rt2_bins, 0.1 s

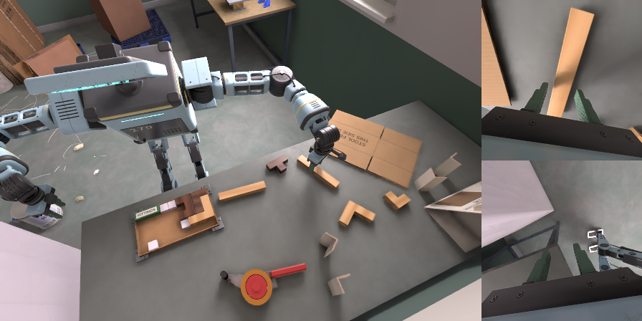R 373 -422 902, 0 -1 -100, -100 0 0, 44. L 390 684 846, 0 0 -100, 52 -86 0, 52. Base. Camera 880 288 1731, -56 6 -82, 21 98 -6

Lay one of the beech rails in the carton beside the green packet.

0 128 128 128 128 128 128 152 128 128 124 128 128 128 148 128 128 128
